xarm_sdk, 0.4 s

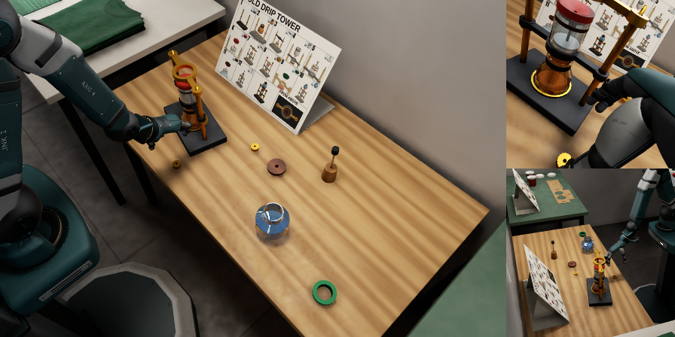R 452 105 132, 4 26 -96, 99 -14 0, 84, tips 16 -3 125, 24 96 126, 6 97 125. Base. Camera 155 -549 966, 39 41 -82, 72 -69 0
arm.set_servo_cartesian([452.1, 105.4, 132.0, -179.9, -15.4, 81.7])
arm.set_gripper_position(744)
arm.move_thumb(15.5, -2.7, 124.6)
arm.move_index(23.8, 96.0, 125.7)
arm.move_middle(5.9, 96.5, 125.5)
base.move(0.0, 0.0, 0.0)

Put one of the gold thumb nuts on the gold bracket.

arm.set_servo_cartesian([451.7, 65.5, 56.1, -180.2, -20.0, 70.7])
arm.move_index(23.9, 96.0, 125.7)
arm.move_middle(5.8, 97.5, 125.5)
base.move(-0.2, 0.0, 0.0)
